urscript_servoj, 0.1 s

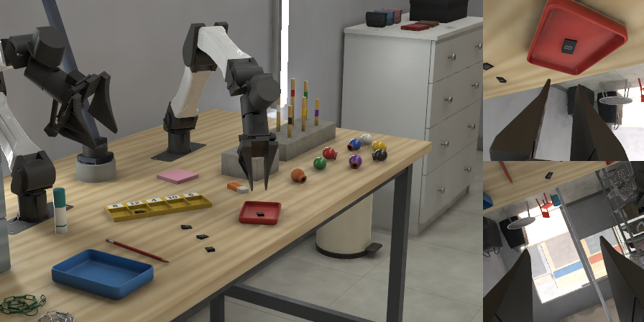R joints -19 -56 130 51 66 -2, 255 -293 209, 84 15 -53, -4 98 21, 75. L joints 37 40 68 37 80 -16, 487 -44 69, 36 -48 -80, 82 57 3, 28. Camera 1250 -1555 635, -45 84 -29, 88 47 0
servoj([-0.3248, -0.9773, 2.2702, 0.8926, 1.1482, -0.0336]) # right
rq_move(0) # right
servoj([0.6480, 0.6941, 1.1783, 0.6475, 1.4027, -0.2742]) # left
rq_move(159) # left

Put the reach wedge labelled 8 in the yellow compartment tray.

servoj([0.6488, 0.6990, 1.1828, 0.6259, 1.4017, -0.2793]) # left
